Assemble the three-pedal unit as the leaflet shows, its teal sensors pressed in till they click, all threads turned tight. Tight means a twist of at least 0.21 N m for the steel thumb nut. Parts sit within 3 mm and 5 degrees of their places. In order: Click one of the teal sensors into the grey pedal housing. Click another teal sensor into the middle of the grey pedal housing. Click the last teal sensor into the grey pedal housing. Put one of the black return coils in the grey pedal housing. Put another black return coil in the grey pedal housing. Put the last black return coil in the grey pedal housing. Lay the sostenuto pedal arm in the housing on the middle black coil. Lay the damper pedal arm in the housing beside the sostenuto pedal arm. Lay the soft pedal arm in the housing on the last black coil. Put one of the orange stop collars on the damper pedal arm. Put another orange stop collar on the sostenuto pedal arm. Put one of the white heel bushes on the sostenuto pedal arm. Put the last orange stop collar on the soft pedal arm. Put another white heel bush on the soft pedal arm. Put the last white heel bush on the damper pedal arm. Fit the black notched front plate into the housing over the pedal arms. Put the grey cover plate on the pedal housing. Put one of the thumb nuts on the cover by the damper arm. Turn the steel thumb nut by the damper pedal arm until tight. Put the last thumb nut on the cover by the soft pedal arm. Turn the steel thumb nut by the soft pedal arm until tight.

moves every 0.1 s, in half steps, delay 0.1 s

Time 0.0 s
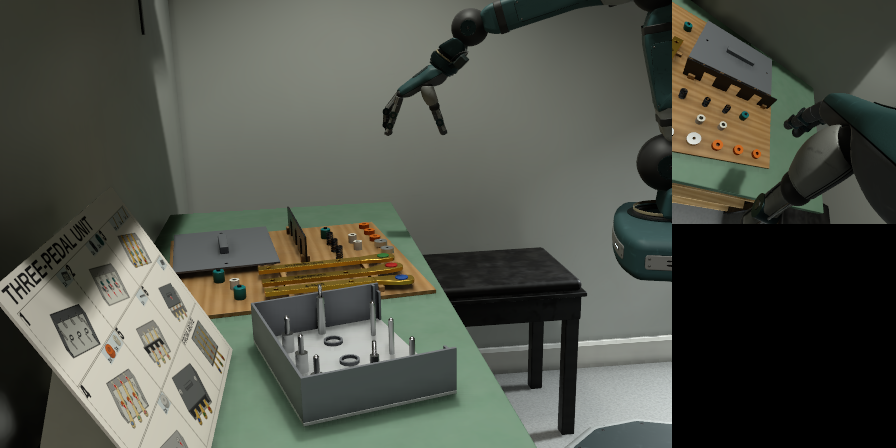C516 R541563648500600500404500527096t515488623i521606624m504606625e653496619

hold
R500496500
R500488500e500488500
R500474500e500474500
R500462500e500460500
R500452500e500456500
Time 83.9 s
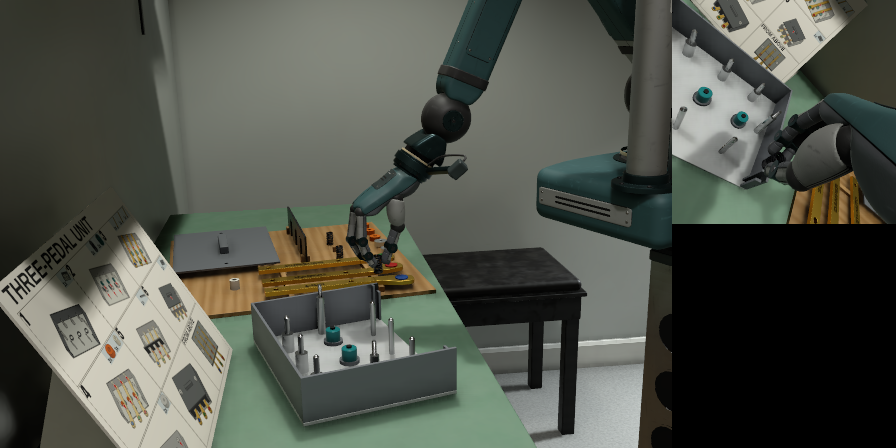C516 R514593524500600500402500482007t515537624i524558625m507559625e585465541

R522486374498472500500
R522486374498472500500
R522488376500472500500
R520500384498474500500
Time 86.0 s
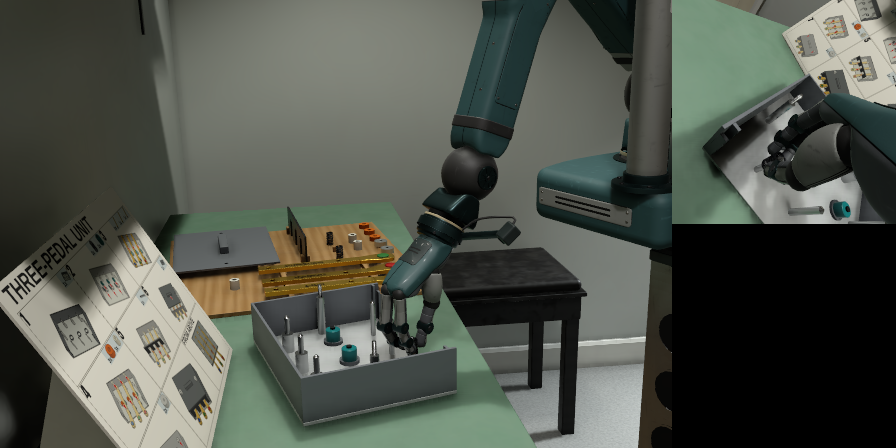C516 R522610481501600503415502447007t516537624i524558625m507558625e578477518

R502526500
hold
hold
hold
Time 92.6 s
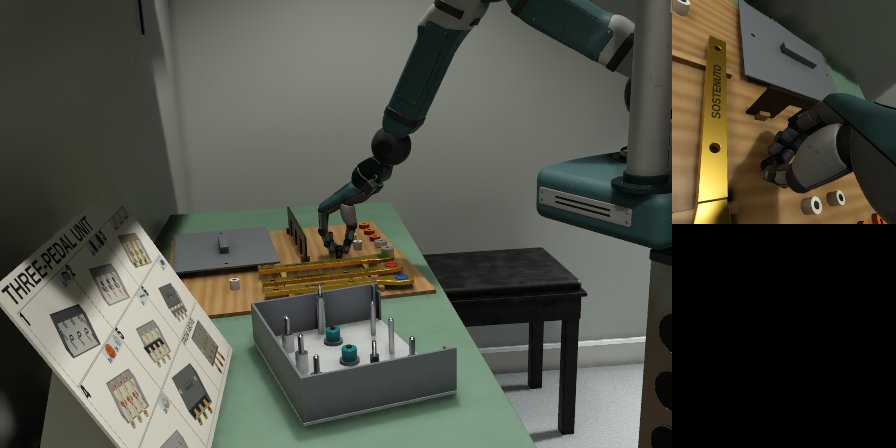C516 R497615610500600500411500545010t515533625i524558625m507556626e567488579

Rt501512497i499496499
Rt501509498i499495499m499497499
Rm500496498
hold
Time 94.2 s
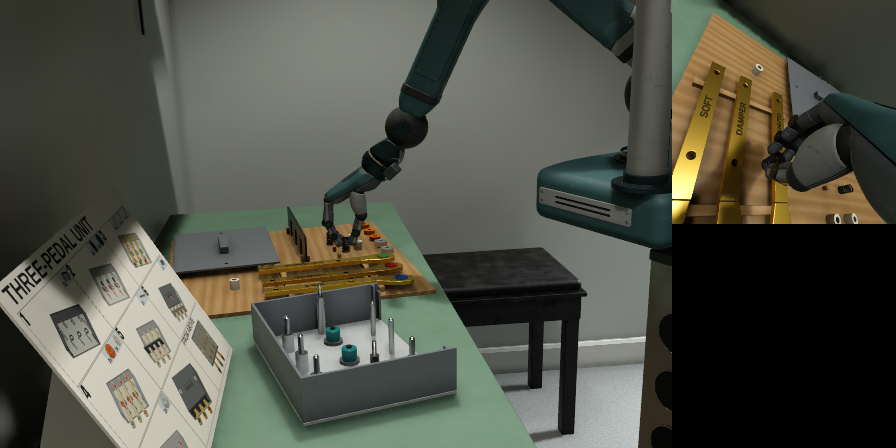C516 R502602580500600500404500527006t514536624i524558625m506557625e574474564

R514484381500476500500
R512484381500474500500
R512484381498474500500
R512484381498474498500
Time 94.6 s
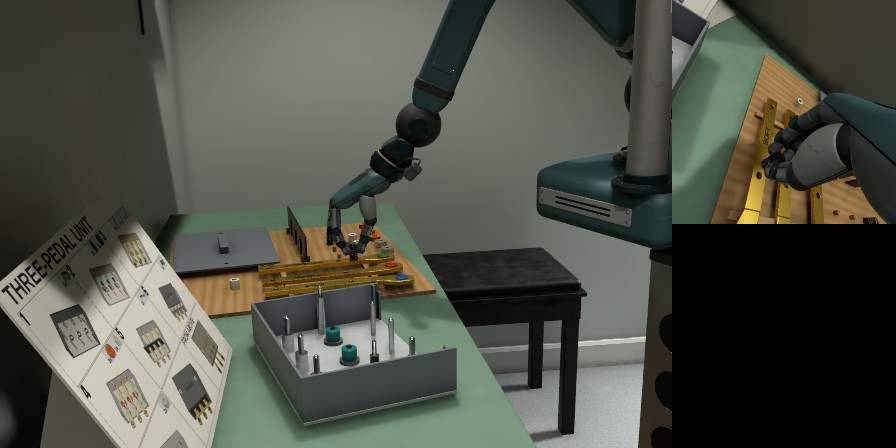C516 R505599554499600501400499507006t515536625i524559626m506557625e578469551

R512484381498474498500
R514484379498474500500
R514486381498474500500
R513490387500474500500
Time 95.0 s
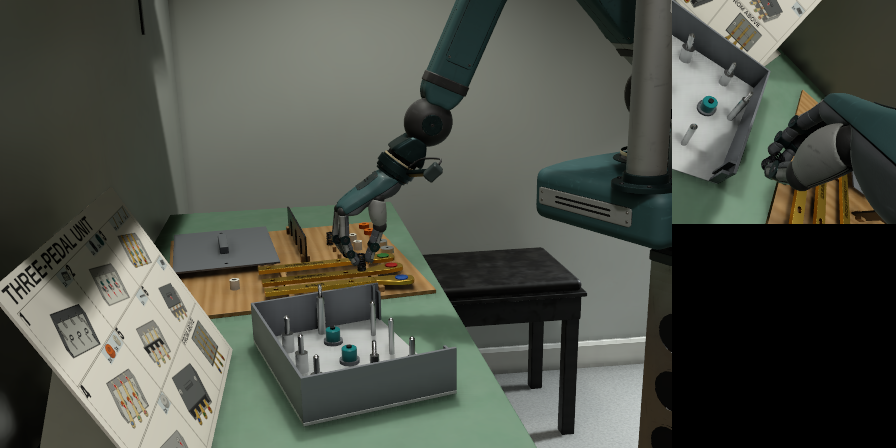C516 R507596534500600500400500492006t515536625i524559626m506557625e581468544

R510508409500480500500
R508524435498488500500
R506524466498494500500
Rt501507498i499494498m500498499
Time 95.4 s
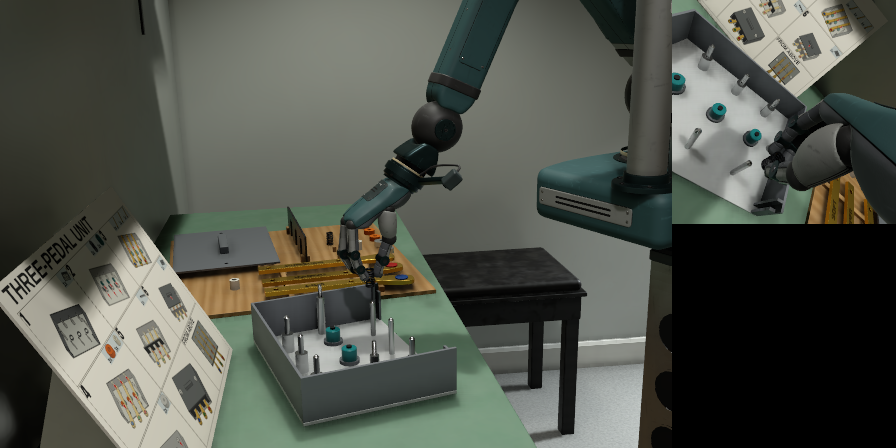C516 R510598516500600500403500477006t515536625i524559626m506557625e580469536

hold
hold
hold
hold
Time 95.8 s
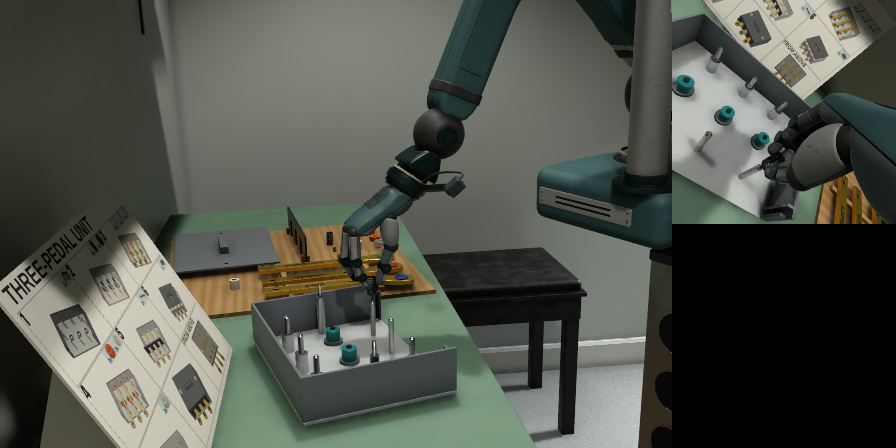C516 R510598515500600500403500476007t515536625i524559626m507557625e580469536

R500504496502498494500
R500512494503498492500
R498528496502498494500
R500542500
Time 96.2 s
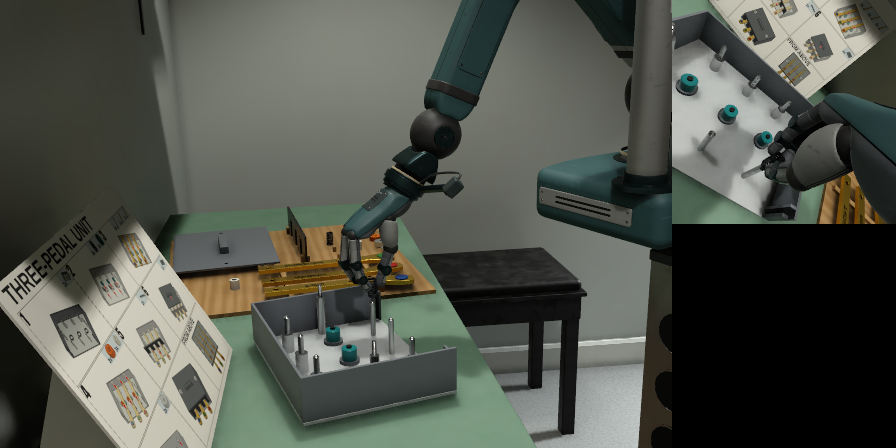C516 R510600514503600501403503475007t515536625i524558626m507557625e578471535

R500550500
R500550500500500500500
R500548500
R500542500t503508498
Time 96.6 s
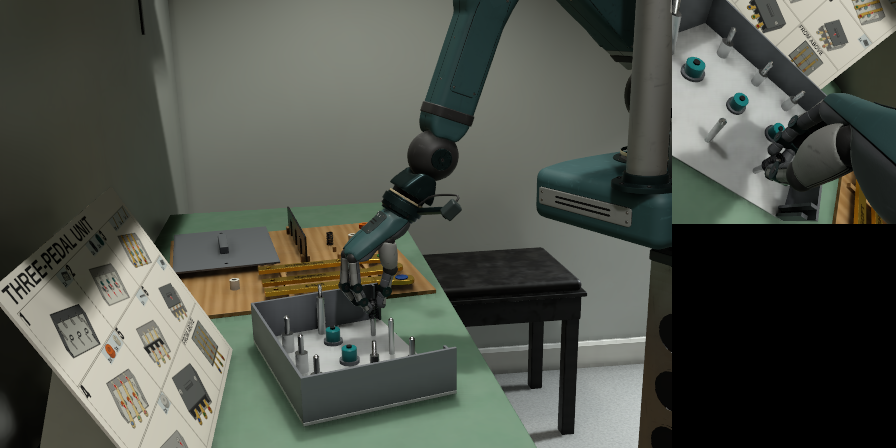C516 R510609514504600501403504475007t514536625i524558625m507557625e572476534

R500526500
hold
hold
hold
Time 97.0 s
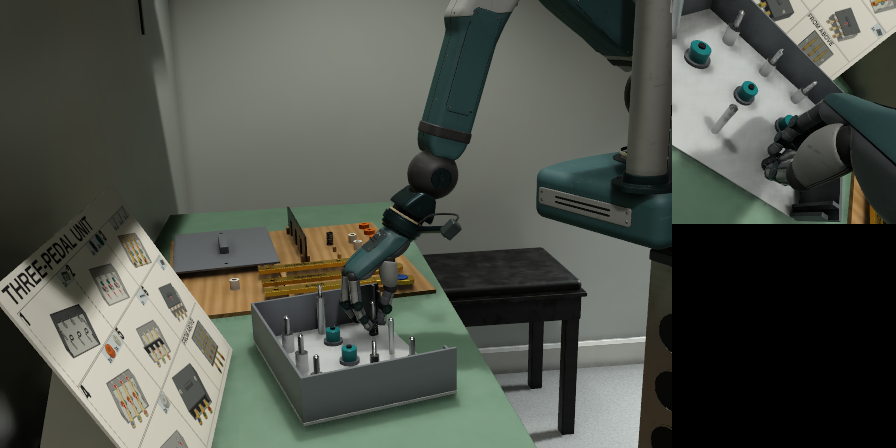C516 R510615514504600501403504475007t514536625i524558625m507557625e569480533

Rt502504499i499498499m500499499
Rt500499500i500499500m500499500
Rt500498500i500502500m500502500
Rt500496500i500504500m500504500
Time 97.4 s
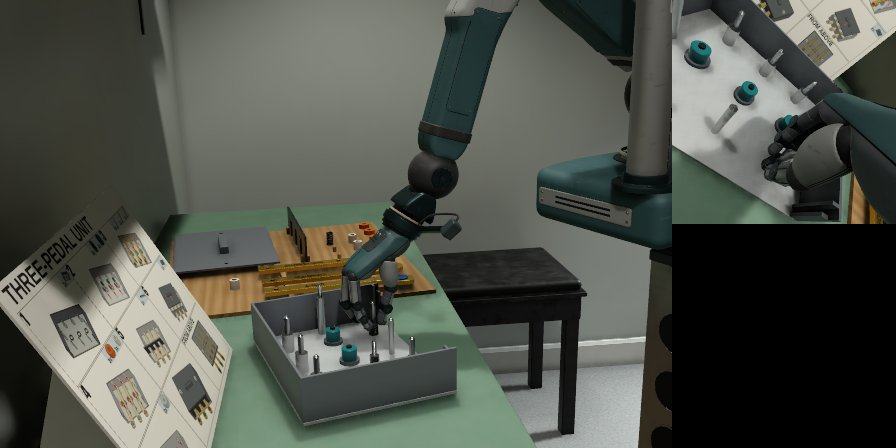C516 R510615514504600501403504475009t514534625i524558626m507558625e569480533

Rt501492500i500509500m500509500
Rt501494499i500507500m500509500
Ri500504500m500504501
hold
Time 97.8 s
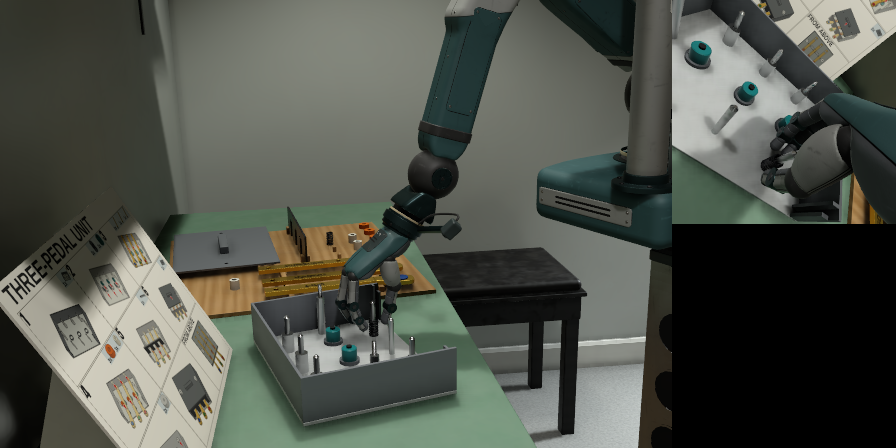C516 R510614514504600501403504475024t515527624i524566626m507567625e569480533

Rt500501500i500499500m500499500
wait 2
R500468506
R499436516500504500500t500498500i500502500m500502500
R497416542500510500500
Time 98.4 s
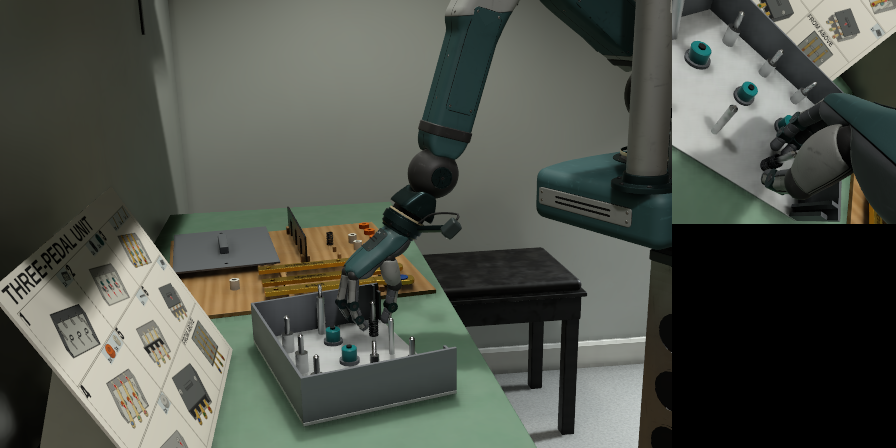C516 R510613515504600501403504475022t515528624i524565625m507566625e570478533

R494420569500516500500
R490438593500522500500
R489460609500526500500
R488478619500528500500
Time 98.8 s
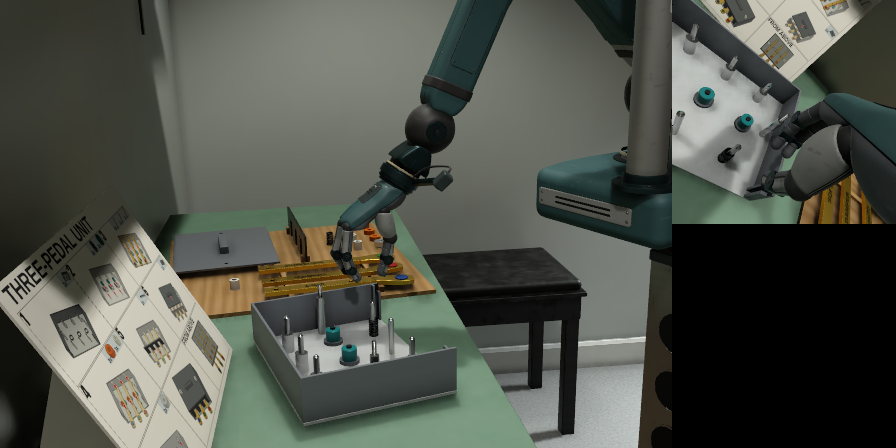C516 R509597527503600500401503486026t515526624i524567626m507568625e580468541

R488492623500528500500
R486500625502528502500
R488506627502526502500
R488508627502526502500
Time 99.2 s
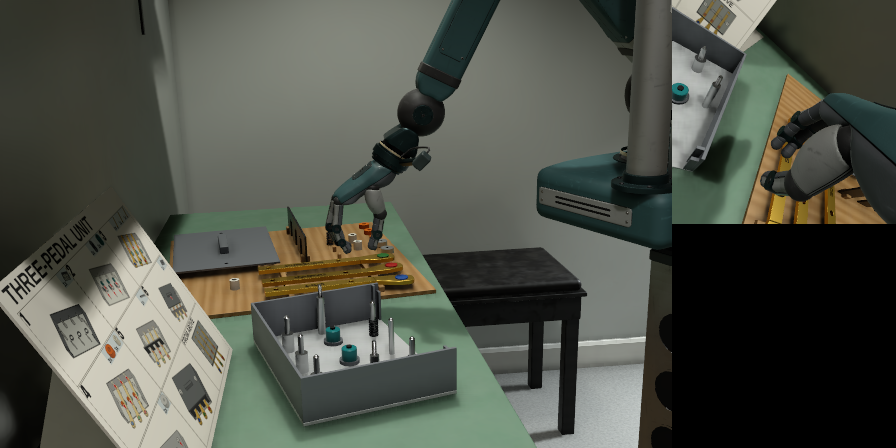C516 R506594553503600499400503508026t515526624i524567626m507568625e581468553

R488510627502526500500
R488510627500526500500
R488510627500526502500
R490508627502524502500
